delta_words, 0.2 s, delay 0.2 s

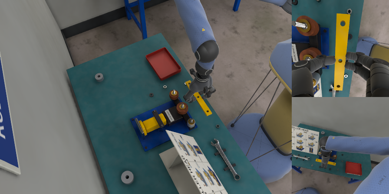R 174 1086 621, 0 100 -1, 91 1 41, 23, tips 0 -24 158, 15 22 160, -15 22 160. Base. Camera 1182, -7 86 51, 100 8 0

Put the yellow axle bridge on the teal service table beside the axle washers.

R right 9 down 45 away 4 tipaway 0 close 14t500508496i500493497m500493497 B500500500
